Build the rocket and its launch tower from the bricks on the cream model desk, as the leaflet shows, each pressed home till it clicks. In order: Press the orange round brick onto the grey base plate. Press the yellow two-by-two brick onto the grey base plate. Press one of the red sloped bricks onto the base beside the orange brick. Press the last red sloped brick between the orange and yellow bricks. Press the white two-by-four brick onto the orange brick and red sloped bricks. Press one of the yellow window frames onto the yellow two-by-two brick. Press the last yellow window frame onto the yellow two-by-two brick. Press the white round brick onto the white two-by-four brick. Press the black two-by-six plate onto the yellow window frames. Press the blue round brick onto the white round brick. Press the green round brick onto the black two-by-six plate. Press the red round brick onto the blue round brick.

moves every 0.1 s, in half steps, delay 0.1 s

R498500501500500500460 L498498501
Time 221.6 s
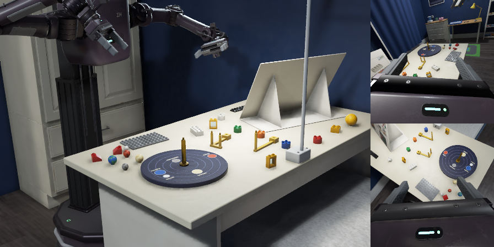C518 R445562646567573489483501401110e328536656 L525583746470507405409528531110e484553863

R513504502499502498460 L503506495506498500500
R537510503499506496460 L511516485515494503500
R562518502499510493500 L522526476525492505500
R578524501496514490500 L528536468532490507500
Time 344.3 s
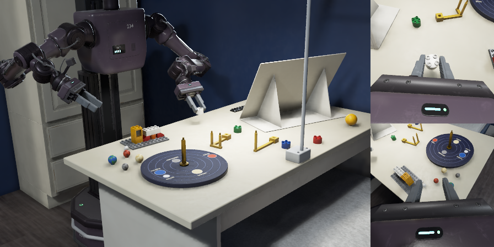C518 R425607626581558489487500401045e329589692 L511635701541564435415500447030e517612821

L408486444500510500500
L408486444499512502500
L406486446499512502500
L406486446500510500500
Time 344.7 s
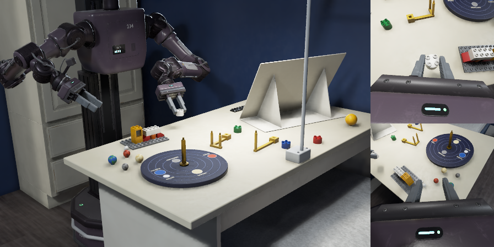C518 R425607626581558489487500401045e329589692 L488631686534564431411500455030e513614798

L408486444500510500500
L411488446499510502500
L426498456499510502500
L442506468500508500500e475494458
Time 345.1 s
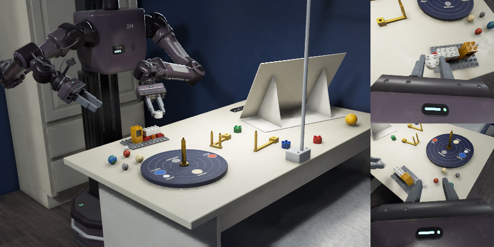C518 R425607626581558489487500401045e329589692 L470629675530564429408500461030e507613784

L467504484e486496477
Le495498492
hold
hold
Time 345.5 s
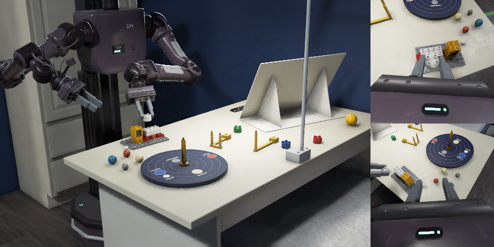C518 R425607626581558489487500401045e329588692 L462630670527564428407500464030e503612778

L507500485
L513502468
L515504465499500502500
L515506469
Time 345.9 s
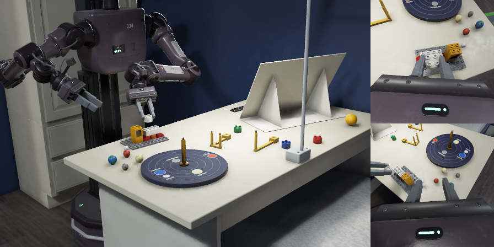C518 R425607626581558489487500401045e329588692 L463631667527564429407500464030e502611776

L511508479
L507512488
L503510495
L502508501
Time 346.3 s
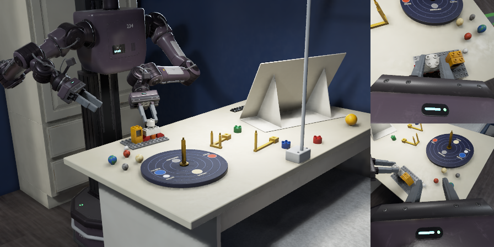C518 R425607626581558489487500401045e329588692 L466633661527564428407499464030e502610774

L501506503
L501508503
L500512504
L501518506
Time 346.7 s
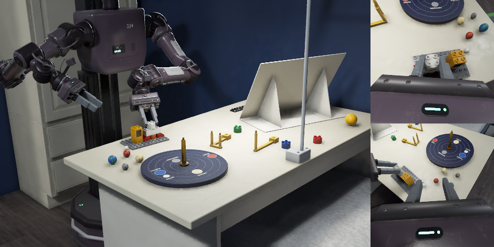C518 R425607626581558489487500401045e329588692 L466635661527564428407499464030e502610774

L500524507
L500524507
hold
hold
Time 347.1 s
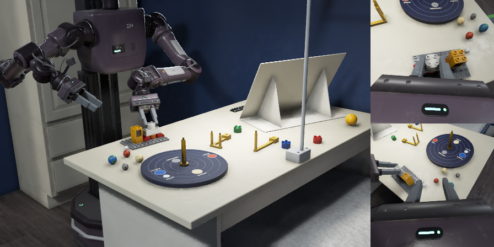C518 R425606626581558489487500401045e329588692 L466636661527563427407498464030e504608774

L501514506
L501504503
L501502503
hold
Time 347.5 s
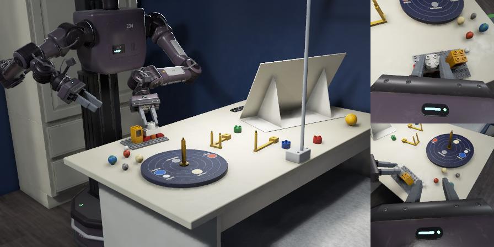C518 R425607626581558489487500401045e329588692 L466636661527563428407499464030e503609774

hold
hold
L501502503502500501514
hold
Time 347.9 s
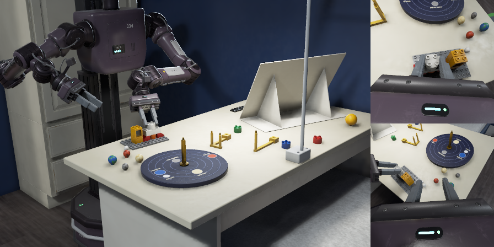C518 R425607626581558489487500401045e329588692 L466636661527564428407499464030e503609774

hold
hold
hold
hold
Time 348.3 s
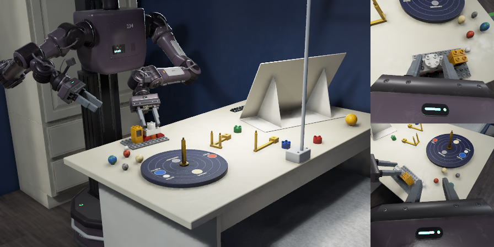C518 R425607626581558489487500401045e329588692 L466636661527564428407499464044e503609774

hold
hold
R523500524500496500507 L501482503
R547500549501492498500 L503464507
R565500565499490497500 L515452521
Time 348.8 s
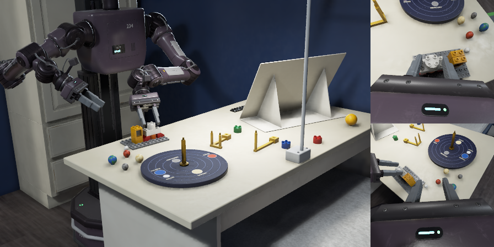C518 R428607629581558491489500401045e329589692 L466634661527565428407499464044e502610774

R574500575498488499500 L530452538498498499500e501522529
R579502578498486499500 L548464559498496499500
R580502579499486497500e523502479 L560476573498496499500
R579504578501486498500e530510479 L566484579498494499500
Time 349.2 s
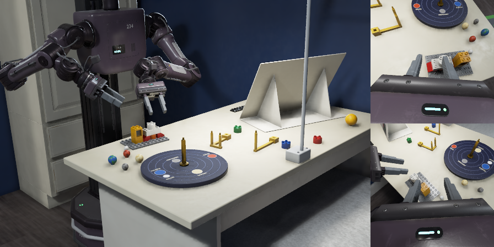C518 R445608645582557499499500400052e331590690 L474625671528564428407499463044e503614781

R577504580501484498500e539516475 L568490580498494499500
R577504577499486497500 L568494580498496499500
R577506577499486497500 L568496580498494499500
R577506577501486498500 L565496581
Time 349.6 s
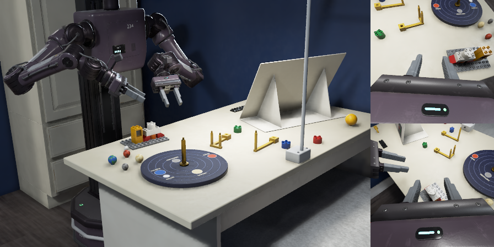C518 R465609664583555509511500401052e342595684 L491623690532563429409499459044e507620805

R577508577501486498500 L565496581498496499500
R577510577499486497500e577542490 L568496580498494499500
R579510578499486497500e582540493 L568496580499494497500e440526576
R577510577501486498500e583534496 L566496579501494498500e422530564
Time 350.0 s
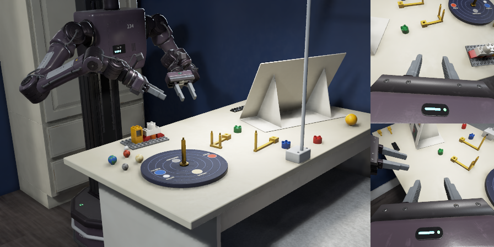C518 R480611679582554517520500402052e354601681 L504622706534562429410499456044e503623821

R575512576501486498500e583528500 L568496580498494499500e420524549
R575514576499486497500e582524505 L568496580498494499500e429518533
R575516576498486499500e583522507 L568500580498494499500e447510524
R575514576501486498500e584518513 L569500581498494499500e472498530
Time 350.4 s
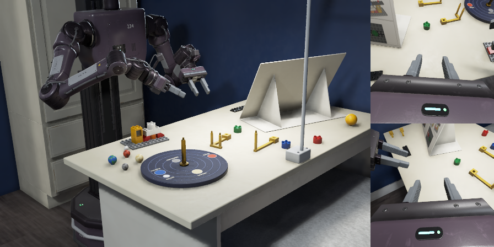C518 R498615695580553526531500405052e372608681 L519622723537561430412500453044e485629833

R577516577501486498500 L568500583500494500500e490490539
R575518576501486498500 L566498582500494500500e496484545
R573518575501488498500 L566498579498494499500e493484545
R572518574499488497500 L566500579498494499500e489486540
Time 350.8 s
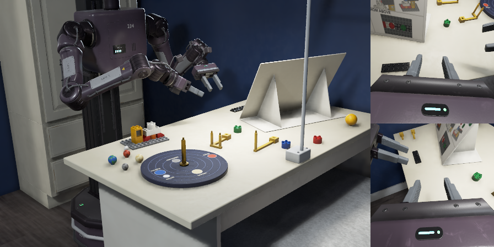C518 R515619712577553535541500409052e391611685 L534622741540560431414499449044e481627842

R572520574499486497500 L568500580499494497500e489486533
R573520572501486498500 L566500579499494497500e490486527
R573522572501488498500 L564502578498494499500e497476538
R571524571501488498500 L564502578498494499500e503468547
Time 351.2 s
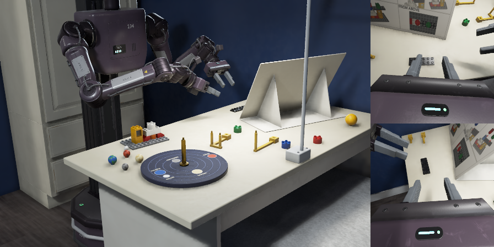C518 R532624729574552543551500414052e408611691 L549623759543559432416500446044e478624851

R571526571501486498500 L566500579e505476534
R572528569501488498500 L566500579499496497500
R567530566501488498500 L564502578499494497500
R553534555501490498500 L563502580500494500500
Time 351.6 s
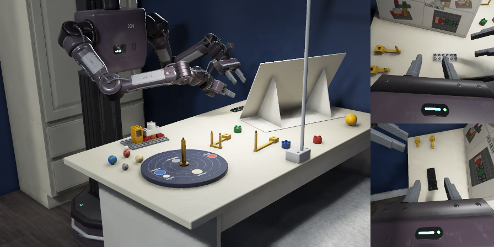C518 R549630745569551551559500419052e425606700 L564623777546558433418500443044e478619858

R539532539501494498500 L561502576500494500500e517468532
R522520518 L553500566499494497500e513468532
R504504505501500498500 L540500553
R495498497501500498500 L522498528
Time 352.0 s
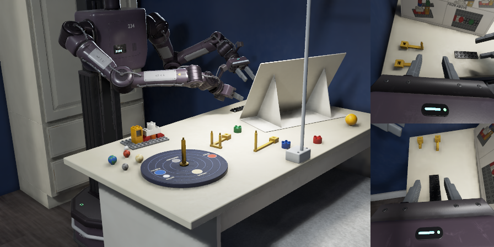C518 R557636752567550554563500422052e435601708 L578624794549557434420500440044e481612865

hold
hold
hold
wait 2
L496498500
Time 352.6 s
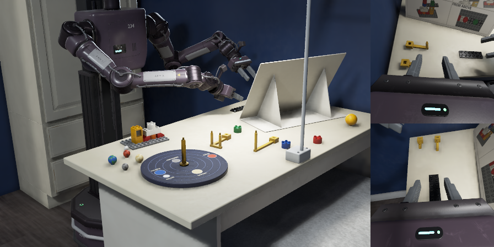C518 R557636752568550554563500422052e435601708 L579624795549557435420500440044e481612865

R497498498 L494498498
hold
R496496500
hold
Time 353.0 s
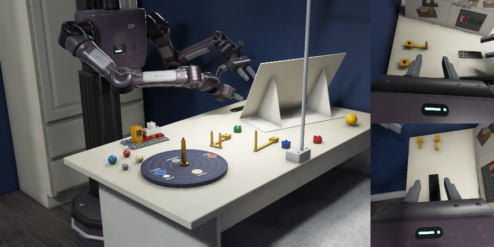C518 R556636752568550554563500422052e434601708 L579624795549557435420500440044e481612865

hold
hold
Re506482487
Re507470474
Re508466472
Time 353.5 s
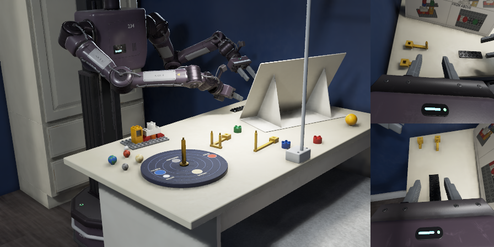C518 R556636752567550554563500422052e434600706 L579624795549557435420500440044e481612865

Re508466476
Re508466479
Re509466482
R507508504e519470500
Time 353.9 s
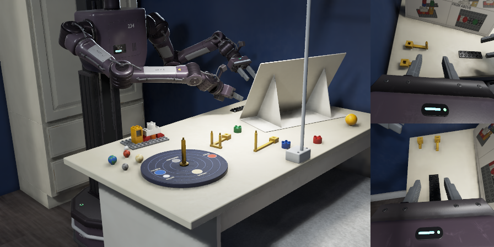C518 R556636752568550554563500422052e435593700 L579624795549557435420500440044e481612865

R522522514e530482531
R524532518
R514538511
R502538504
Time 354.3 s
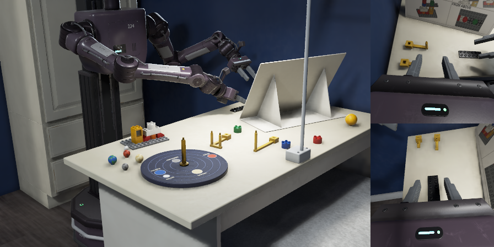C518 R560641754567550555563500422052e440589704 L579624795549557435420500440044e481612865

R497528501
R496516500
R497506501
R497500501
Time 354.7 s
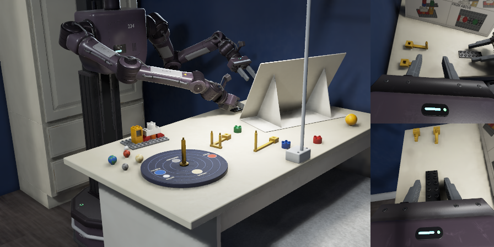C518 R561647755568550554563500422052e441591708 L579624794549557435420500440044e481612865

hold
hold
hold
R497498501500500500460
R497498501500500500460
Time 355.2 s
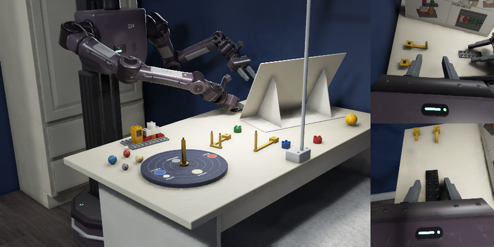C518 R561648755568550554563500422052e441591708 L579624795549557435420500440044e481612865

R496496500500500500460
R496496500
R497498501500500500462
R497498501
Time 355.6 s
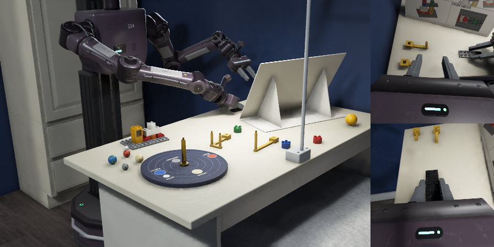C518 R561648754567550554563500422031e441591708 L579624795549557435420500440044e481612865

hold
hold
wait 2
R494480498
R490462494
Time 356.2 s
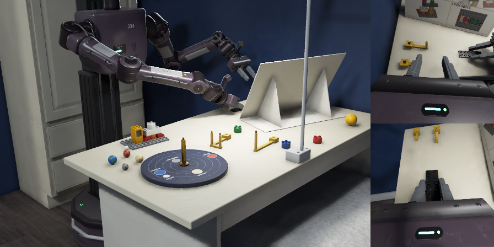C518 R561646754567550554563500422030e441591707 L579624795549557435420500440044e481612865

R473454478
R455454460
R436458443
R425464436500502500500
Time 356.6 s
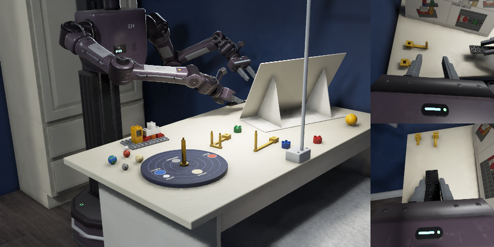C518 R554638748568550554562500422030e435590697 L579624795549557435420500440044e481612865

R422470432
R422474432
R422476432
R422478429e422498455
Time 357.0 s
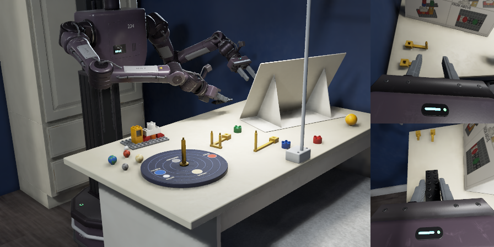C518 R537632733568550553561500421030e418589681 L579624795549557435420500440044e481612865

R420480428e420496462
R420482428503500499500
R420484428
R420488428500500500500
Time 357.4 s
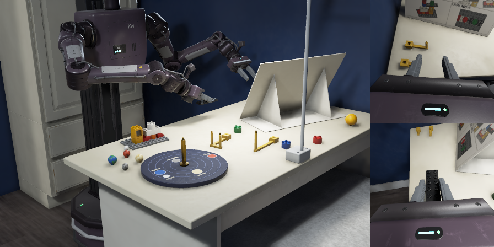C518 R520627717569550553561500421030e399588671 L579624795549557435420500440044e481612865

R422486429
R422488429
R420490428500502500500
R420490428
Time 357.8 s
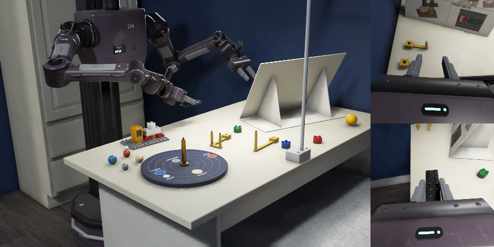C518 R503625701569550553561500421030e381584667 L579624795549557435420500440044e481612865

R420490428
R420492428
R422492429
R420494428
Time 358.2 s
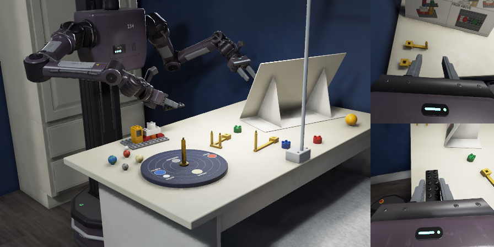C518 R485623684569550552560500420030e364578667 L579624795549557435420500440044e481612865

R420496428500502500500
R422498429
R422500429
R420502428
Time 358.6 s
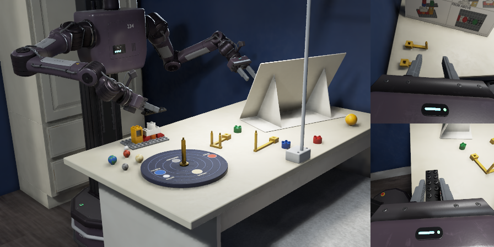C518 R467622668570550551559500419030e353573670 L579624794549557435420500440044e481612865

R422506429
R423508430
R435512442500502500500
R449516456
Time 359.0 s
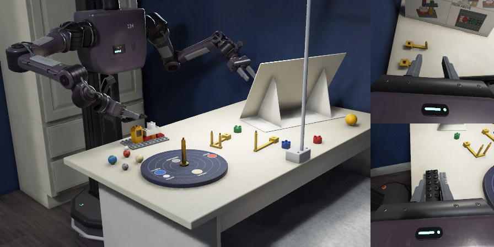C518 R450624652570550551559500419030e348569671 L579624794549557435420500440044e481612865

R472512477
hold
hold
hold
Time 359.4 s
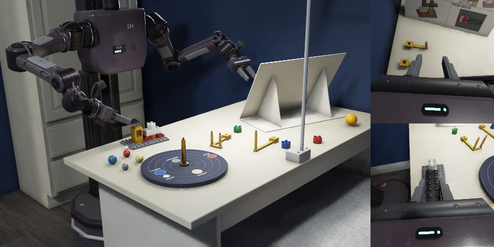C518 R445626648570550551559500419030e348569671 L579624794549557435420501440044e481612865

R499498502
hold
R507500507
R521502516
R531504522
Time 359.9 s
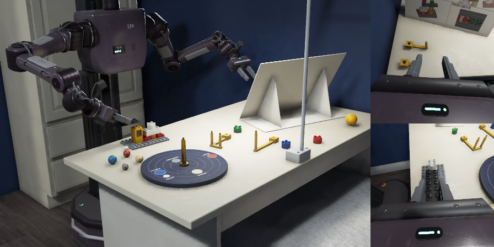C518 R446626648570550551559500419030e348569671 L579624794549557435420501440044e481612865

R533504523500498500500
R526508519
R516512512
R509512508
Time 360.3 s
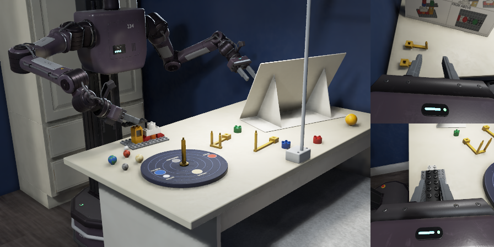C518 R453628653570550551559500420030e351571670 L579624794549557435420500440044e481612865

R502508504
R499508502
R497508501
R496510502
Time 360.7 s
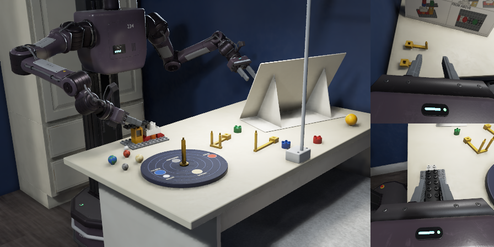C518 R454630653570550551559500420030e351572670 L579624794549557435420501440044e481612865

R496518502
R495526504
R497528505
R494526506
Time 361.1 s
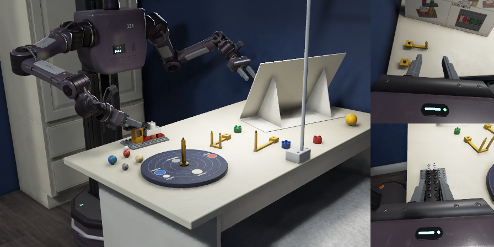C518 R454632654570549552559499420031e352573670 L579624795549557435420500440044e481612865

hold
R495520504
R499508502
R499502502
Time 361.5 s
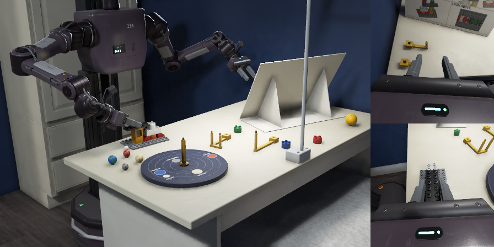C518 R454632654571548551559499420031e351573670 L579624795549557435420500440044e481612865

R499500502
hold
hold
hold
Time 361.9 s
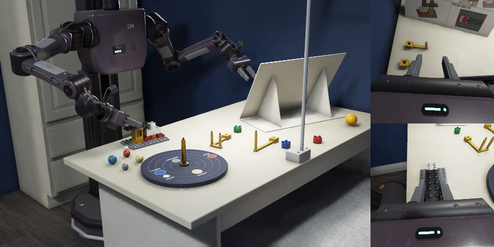C518 R454632654570550551559500420030e352573670 L579624794549557435420501440044e481612865

R499500502501500503514
hold
R499500502500500500500
hold
hold
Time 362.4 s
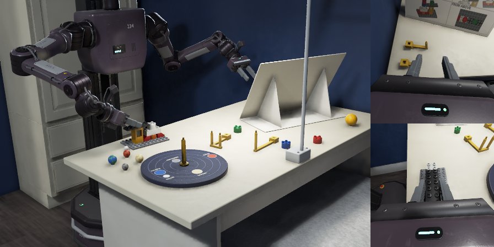C518 R454632654570550551559500419030e352572670 L579624794549557435420501440044e481612865

hold
hold
hold
R497484501 L501478503500488500507
R499466502 L501458506501478503500
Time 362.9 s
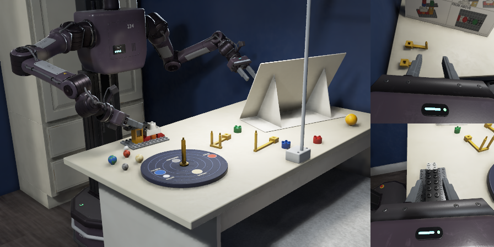C518 R454632654570550552559500419044e351572670 L579624795550558435421500439044e481612865

R503450502500502500500 L501444506502470504500
R512446503499504502500 L503438507503466502500e526474514
R543466506496512507500 L503442507503470502500e531458526
R571492511494520510500 L501454506501476503500e534460521
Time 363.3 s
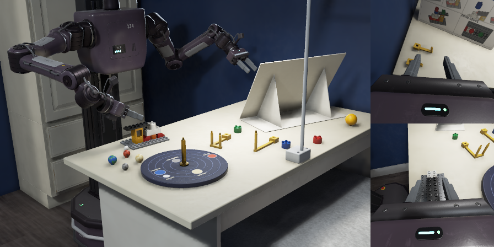C518 R456623654570550550558500419044e350570670 L580613795561559448435500424051e484609866

R574510514495520508500 L502474504501486503500e524478510
R557514510494516506500
R529510506
R506504502
